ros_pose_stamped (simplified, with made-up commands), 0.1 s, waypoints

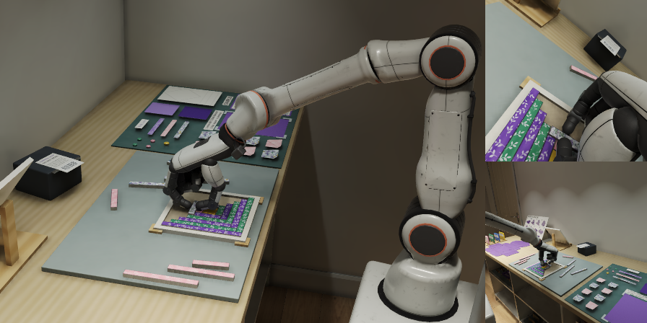R 588 0 23, -1 0 -100, 99 12 -1, 1, tips 24 49 155, 26 79 157, 10 64 89, -14 61 79, -31 59 72. Base. Camera 101 1226 782, 26 -86 -43, -95 -32 6
pose: {position: {x: 0.5881, y: 0.0004, z: 0.0230}, orientation: {x: -0.665, y: -0.747, z: 0.003, w: 0.001}}
gripper: {position: 0.0014}
thumb: {thumb_x: 0.0244, thumb_y: 0.0489, thumb_z: 0.1550}
index: {index_x: 0.0259, index_y: 0.0788, index_z: 0.1569}
middle: {middle_x: 0.0096, middle_y: 0.0642, middle_z: 0.0885}
ring: {ring_x: -0.0143, ring_y: 0.0612, ring_z: 0.0794}
little: {little_x: -0.0311, little_y: 0.0594, little_z: 0.0721}
base: {forward: 0.0000, left: 0.0000, turn_left: 0.000}

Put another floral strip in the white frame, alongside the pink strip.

pose: {position: {x: 0.5882, y: 0.0000, z: 0.0247}, orientation: {x: -0.669, y: -0.744, z: 0.002, w: 0.001}}
gripper: {position: 0.0046}
thumb: {thumb_x: 0.0244, thumb_y: 0.0461, thumb_z: 0.1548}
index: {index_x: 0.0259, index_y: 0.0813, index_z: 0.1570}
middle: {middle_x: 0.0096, middle_y: 0.0643, middle_z: 0.0884}
ring: {ring_x: -0.0144, ring_y: 0.0617, ring_z: 0.0791}
little: {little_x: -0.0301, little_y: 0.0584, little_z: 0.0727}
base: {forward: 0.0000, left: 0.0006, turn_left: 0.000}
